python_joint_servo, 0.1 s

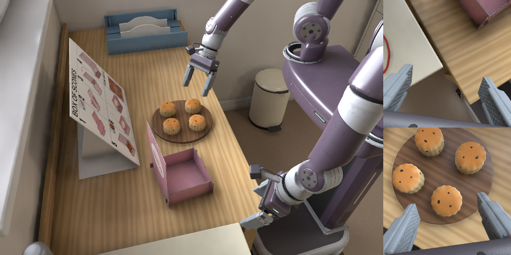R joints 33 -14 95 67 57 33 65, 405 -293 104, 42 28 -86, 53 -85 -1, 82. L joints 22 14 43 107 82 25 36, 413 233 120, 34 -31 -89, -68 -73 0, 94. Torso joints 706. Base. Camera 683 579 803, -21 -68 -70, -96 28 1
right.servo_j([0.584, -0.249, 1.654, 1.162, 0.998, 0.585, 1.142])
right.gripper.move(0.082)
left.servo_j([0.391, 0.249, 0.752, 1.861, 1.432, 0.435, 0.633])
left.gripper.move(0.094)
torso.move(0.706)
base.move(0.000, 0.000, 0.000)

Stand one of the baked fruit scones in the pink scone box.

right.servo_j([0.581, -0.184, 1.685, 1.115, 1.064, 0.557, 1.067])
left.servo_j([0.390, 0.250, 0.752, 1.861, 1.432, 0.434, 0.634])
